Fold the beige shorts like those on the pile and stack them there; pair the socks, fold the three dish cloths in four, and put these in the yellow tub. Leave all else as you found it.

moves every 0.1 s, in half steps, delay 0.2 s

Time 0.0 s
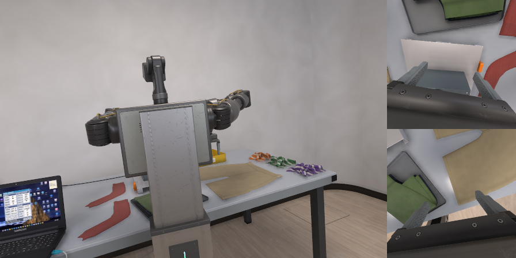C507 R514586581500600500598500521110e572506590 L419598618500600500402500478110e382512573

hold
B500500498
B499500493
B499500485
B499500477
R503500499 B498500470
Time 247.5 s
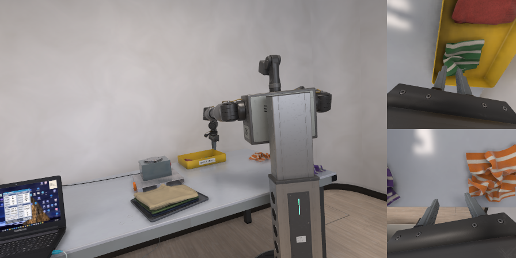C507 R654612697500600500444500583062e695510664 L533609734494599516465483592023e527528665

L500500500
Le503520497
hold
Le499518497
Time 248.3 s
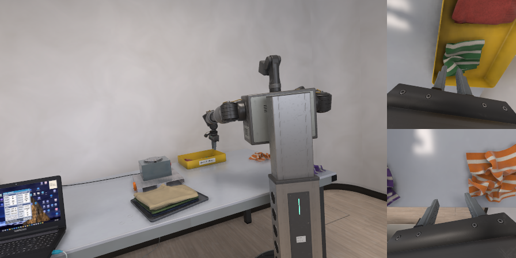C507 R654613697500600500444500583062e695511664 L533609734494599516465483592023e528536664

Le496526494
Le496526494
Le496526494
L502500501500500500525e499530493
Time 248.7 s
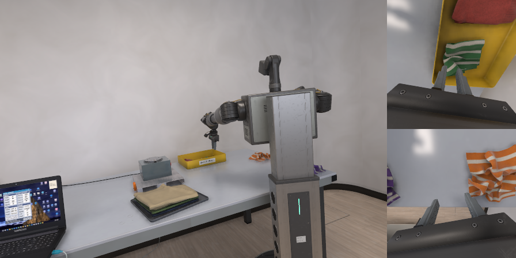C507 R654613697500600500444500583062e695510664 L533609734494599516465483592023e527540664

L510500507502500501500
L521502516504500502500
L537504530507500503500
L547508542509500504500
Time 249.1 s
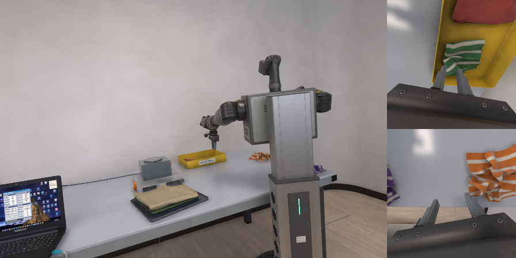C507 R654612697500600500444500583062e695510664 L533609734494599516465483592032e527545662

L553510547509500504500
L552510550510500502500
L549512551512500503500
L547514555515500505500e556502504
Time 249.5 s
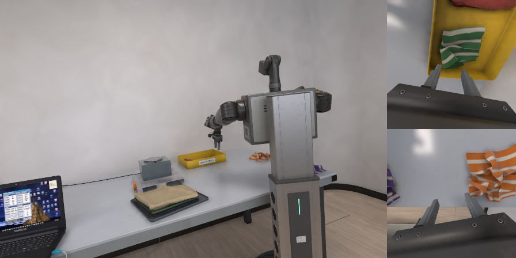C507 R654613697500600500444500583062e695510664 L542611742492597521466478591048e535543664

L546516557519500507500e554518498
L546520559519500507500e560526495
L536518552519500507500
L526514539515500505500
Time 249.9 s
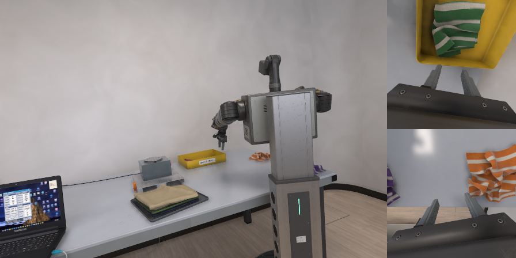C507 R654612697500600500444500583062e695510664 L551614752489595529466469589048e546543665

L511508523511500505500e545510494
hold
hold
hold
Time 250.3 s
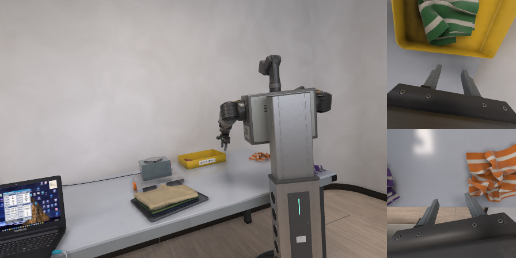C507 R654613697500600500444500583062e695510664 L557616760487592538468460586048e557545665

hold
L500500500
hold
L499490506503500497500e509492500
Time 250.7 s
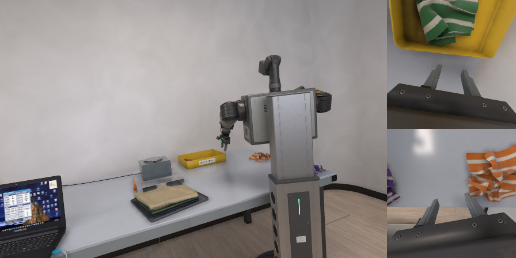C507 R654613697500600500444500583062e695510664 L557617760486591538468459585048e558546664

L492490498503502499500e522484501
L490492484502504501500e529484500
L487498470498504504500e528496497
L482494463499504506500e535528487
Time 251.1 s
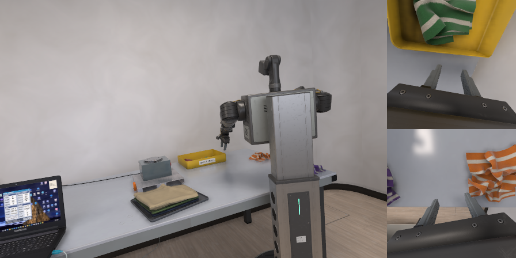C507 R654613697500600500444500583062e695510664 L556615760487591540469458585048e561544664

L471494453e542564476
L465492446498502504500e543580465
L462488440498504504500
L458484439500508504500e511580463
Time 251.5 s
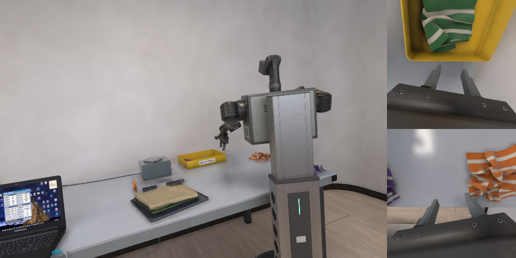C507 R654613697500600500444500583062e695510664 L552614753486590540471457586048e567550662

L461484442502510505500e492576465
L465486451502510505500e477566469
L475490469502514505500e470548479
L482496483500520509500e466540482
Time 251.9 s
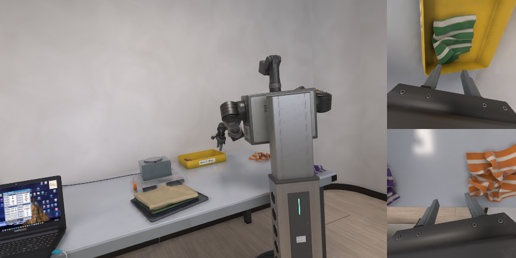C507 R654613697500600500444500583062e695510664 L544611741486590542478456587048e570566654

L487500494499526511500e465534486
L490500498499532513500e463532485
L492500498500534513500e464532483
L492500498500536515500e463532481
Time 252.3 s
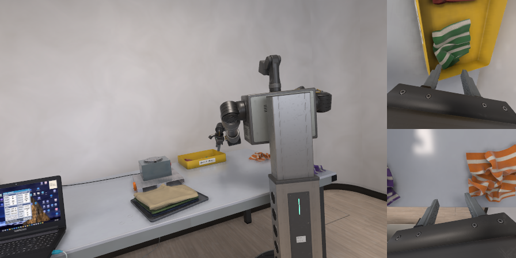C507 R654613697500600500444500583062e695510664 L541610738487589544493455589048e564575651

L492500498500536515500e465530481
L494500499500536515500e467528480
L495500497499536513500
L494498499499536513500e476524480
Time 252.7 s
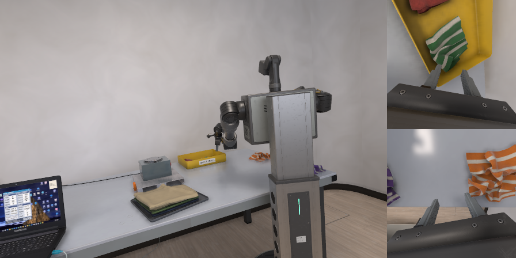C507 R654613697500600500444500583062e695510664 L539610738489588547520456588048e556581647

L494500499500536513500
L496502498500536513500e484522482
L496502498500536513500
L496502500500536515500e489516486
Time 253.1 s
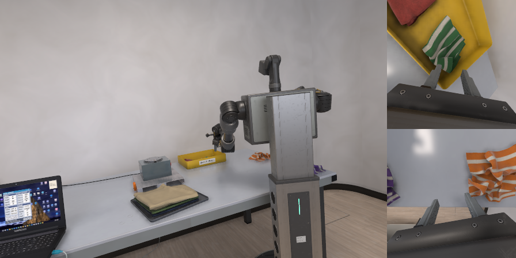C507 R654613697500600500444500583062e695510664 L538610738492587548546460579048e551585643

L497502501500536515500
L496502498500536513500e492512488
L498500499499536513500
L496502500499536513500
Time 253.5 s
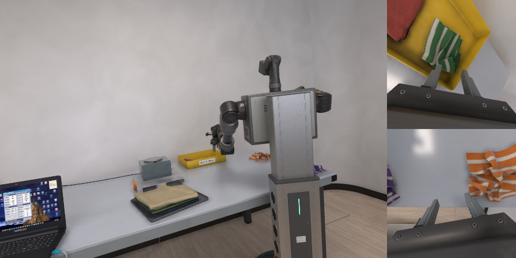C507 R654613697500600500444500583062e695510664 L538611738495587549568467565048e549588641

L497504501500536513500e496506494
L497506501500536513500
L498504499500536515500
L499504502500536515500
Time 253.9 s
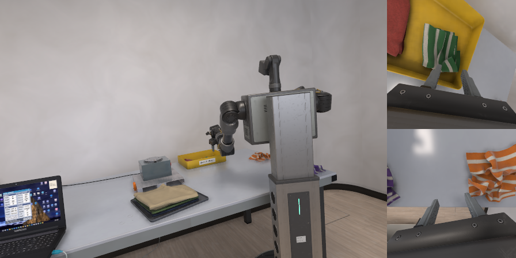C507 R654613697500600500444500583062e695510664 L537612738500587549585475546048e548590639

L499506502500536515500
L499506502499534513500
L499506502499534513500
L497508501499536513500
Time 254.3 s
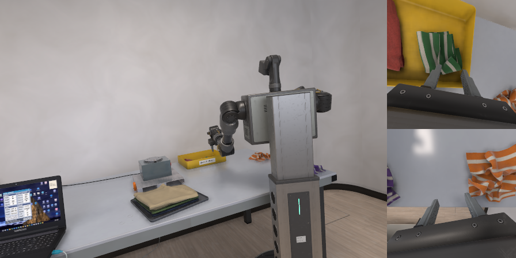C507 R654613697500600500444500583062e695510664 L537613738503588548597486520048e547590639

L497508501500536513500
L499508502500536513500
L502506501499532513500
L502504501498524508500
